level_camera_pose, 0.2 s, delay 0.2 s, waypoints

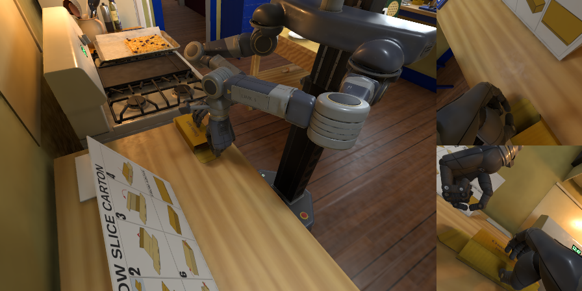R -48 555 687, -52 80 -30, -69 -60 -40, 28, tips 15 23 124, 21 71 125, 5 63 124, -12 71 122, -27 73 109. L -16 534 553, -27 84 47, -41 -54 74, 0, tips 17 -38 106, 19 -56 108, 6 -43 75, -10 -40 66, -22 -39 60. Base. Camera 1499, 1 69 72, 100 -2 0
R488639422448580470431440460028t500500500i500500500m500500500r500500500l500500500 L496634388473584547459446574000t500500500i500500500m500500500r500500500l500500500 B500500500

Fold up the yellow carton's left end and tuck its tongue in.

R487635423448580469432440459035t500494500i500506500m499506500r500506500l500507500 L496633388473584547459446574001t501501500r500500501l501500500
